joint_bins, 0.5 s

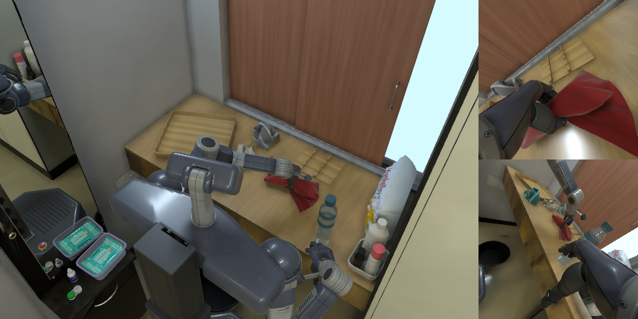R joints -50 -25 93 136 77 -100 -41, 293 -231 932, 15 15 -98, 71 67 21, 96, tips 15 -12 123, 21 105 125, 4 106 125, -13 107 122, -28 104 102. L joints 12 80 -104 62 49 -59 77, 648 61 829, 1 0 -100, -98 -18 -1, 23, tips 15 -29 124, 21 -69 125, 4 -66 125, -13 -75 121, -28 -64 109. Torso joints 550. Base. Camera -453 -498 2235, 55 43 -72, 60 -80 -1

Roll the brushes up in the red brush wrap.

128 128 128 128 128 128 128 255 128 128 128 128 128 128 128 128 128 128 128 128 128 128 128 130 132 131 134 130 123 126 59 128 128 128 128 128 128 128 128 128 128 128 128 128 128 128 128 128 128 128
